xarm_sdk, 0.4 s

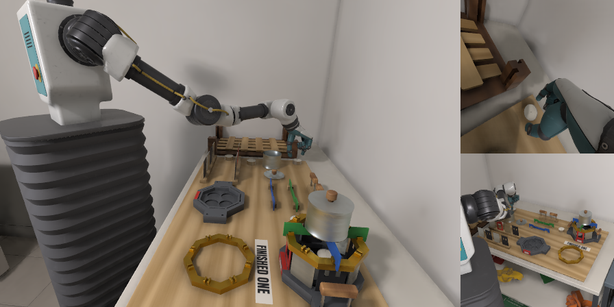R 652 -433 55, 0 0 -100, 93 -36 0, 34, tips 15 13 124, 15 80 125, 6 44 75, -10 40 66, -22 39 60. Base. Camera -212 -863 391, 68 65 -35, 69 -72 1
arm.set_servo_cartesian([651.6, -432.7, 55.0, -179.8, 0.1, 68.9])
arm.set_gripper_position(297)
arm.move_thumb(15.0, 13.2, 124.3)
arm.move_index(15.3, 79.9, 125.1)
arm.move_middle(6.2, 43.6, 74.7)
arm.move_ring(-10.0, 40.4, 66.4)
arm.move_little(-21.7, 39.5, 60.1)
base.move(0.0, 0.0, 0.0)

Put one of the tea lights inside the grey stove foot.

arm.set_servo_cartesian([651.5, -433.4, 52.2, -179.8, 0.1, 68.9])
arm.move_thumb(15.2, 12.9, 124.3)
arm.move_index(15.6, 80.1, 125.0)
arm.move_middle(6.2, 43.6, 74.8)
arm.move_ring(-10.1, 40.4, 66.5)
arm.move_little(-21.5, 39.5, 60.2)
base.move(-0.2, 0.0, 0.0)
